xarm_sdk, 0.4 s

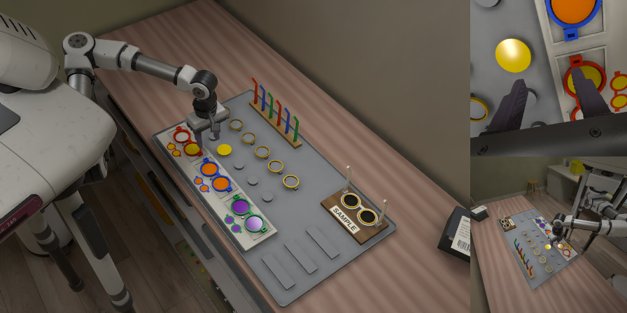R 619 -79 67, 0 0 -100, -94 33 0, 52. Base. Camera -111 -735 1134, 52 39 -76, 59 -81 -1
arm.set_servo_cartesian([618.6, -78.6, 67.2, 179.9, -0.2, -109.4])
arm.set_gripper_position(399)
base.move(0.0, 0.0, 0.0)

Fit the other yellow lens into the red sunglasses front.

arm.set_servo_cartesian([648.5, -116.0, 48.1, 180.1, -0.2, -109.4])
arm.set_gripper_position(469)
